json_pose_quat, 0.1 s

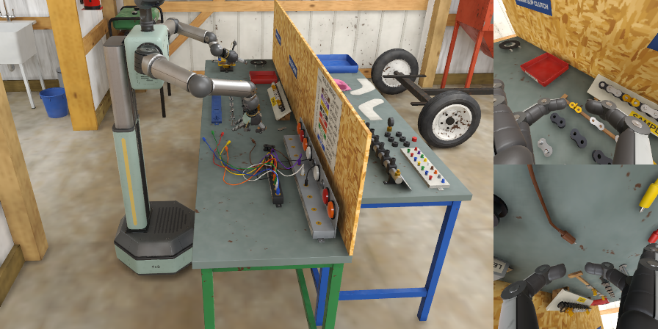R 577 -176 61, 8 46 -89, -94 34 9, 26, tips 0 -23 129, 23 101 131, 0 20 131, -23 102 130. L 562 516 227, 73 50 -47, 57 -82 1, 25, tips 0 23 129, 23 -102 129, 0 -20 131, -23 -103 129. Base. Camera 419 -2284 1057, 5 87 -49, 100 -6 0
{"right": {"position": [0.577, -0.176, 0.061], "rotation": [0.166, -0.551, 0.800, 0.171], "gripper": 0.026, "thumb": [0.000, -0.023, 0.129], "index": [0.023, 0.101, 0.131], "middle": [0.000, 0.020, 0.131], "ring": [-0.023, 0.102, 0.130]}, "left": {"position": [0.562, 0.516, 0.227], "rotation": [0.149, -0.817, -0.258, -0.493], "gripper": 0.025, "thumb": [0.000, 0.023, 0.129], "index": [0.023, -0.102, 0.129], "middle": [0.000, -0.020, 0.131], "ring": [-0.023, -0.103, 0.129]}, "base": [0.000, 0.000, 0.000]}

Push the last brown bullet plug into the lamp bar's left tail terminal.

{"right": {"position": [0.577, -0.177, 0.064], "rotation": [0.164, -0.563, 0.791, 0.172], "index": [0.023, 0.103, 0.129], "middle": [0.000, 0.021, 0.131], "ring": [-0.023, 0.102, 0.129]}, "left": {"rotation": [0.149, -0.817, -0.257, -0.494], "middle": [0.000, -0.020, 0.130]}}
